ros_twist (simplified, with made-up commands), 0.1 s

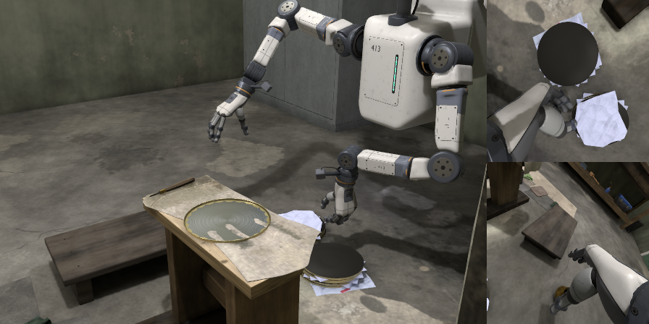R 391 -363 311, 0 0 -100, 100 0 0, 96, tips 15 -12 123, 21 106 124, 4 106 125, -13 107 122, -28 104 102. L 231 -55 118, -2 -75 -66, -2 -66 75, 22, tips 15 -29 124, 21 -65 125, 4 -66 125, -13 -66 122, -27 -68 109. Camera 1148 985 864, -47 -79 -39, -86 52 -2

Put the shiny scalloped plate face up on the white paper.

right_twist: {linear: {x: 0.000, y: 0.000, z: 0.000}, angular: {x: 0.00, y: 0.00, z: 0.00}}
right_gripper: {position: 0.096}
right_thumb: {thumb_x: 0.000, thumb_y: 0.000, thumb_z: 0.000}
right_index: {index_x: 0.000, index_y: 0.000, index_z: 0.000}
right_middle: {middle_x: 0.000, middle_y: 0.000, middle_z: 0.000}
right_ring: {ring_x: 0.000, ring_y: 0.000, ring_z: 0.000}
right_little: {little_x: 0.000, little_y: 0.000, little_z: 0.000}
left_twist: {linear: {x: 0.004, y: 0.011, z: 0.105}, angular: {x: 0.00, y: 0.00, z: 0.00}}
left_gripper: {position: 0.022}
left_thumb: {thumb_x: 0.000, thumb_y: 0.000, thumb_z: 0.000}
left_index: {index_x: 0.000, index_y: 0.000, index_z: 0.000}
left_middle: {middle_x: 0.000, middle_y: 0.000, middle_z: 0.000}
left_ring: {ring_x: 0.000, ring_y: 0.000, ring_z: 0.000}
left_little: {little_x: 0.000, little_y: 0.000, little_z: 0.000}
